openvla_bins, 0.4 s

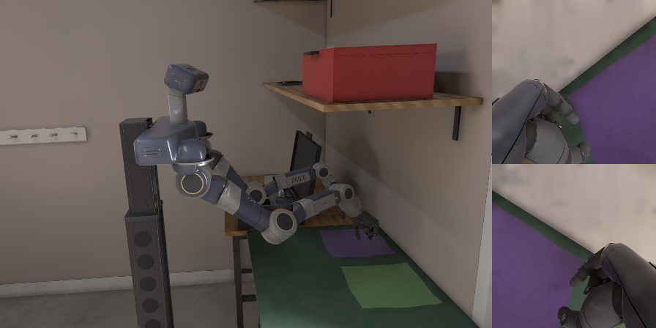R 453 278 1458, 2 91 41, 99 -7 9, 16, tips 15 25 124, 15 69 125, 6 44 74, -10 40 66, -21 39 59. L 446 226 1661, 5 97 24, -100 6 -2, 15, tips 15 -26 124, 15 -69 126, 7 -44 74, -10 -40 66, -21 -39 60. Base. Camera 721, -4 -97 -25

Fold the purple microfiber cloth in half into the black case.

128 139 132 128 128 128 43 128 128 128 128 128 128 128 128 128 128 128 128 128 128 128 129 141 131 128 128 128 42 128 128 128 128 128 128 128 128 128 128 128 128 128 128 128 128 128 128
